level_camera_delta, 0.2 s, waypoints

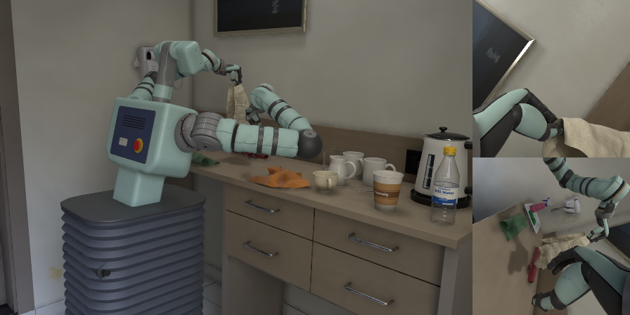R 80 220 1734, 25 84 49, -49 -32 81, 46, tips 13 10 105, 18 69 105, 3 69 105. L 17 72 1983, 37 83 41, -66 55 -51, 0, tips 13 -29 105, 15 -39 104, 4 -38 106. Base. Camera 1259, 0 20 98, 100 -2 0

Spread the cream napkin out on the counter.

R489499509500499494501t500500500i500500500m500500500 L496497507500486499500t501481493i502509497m500505497 B500500500
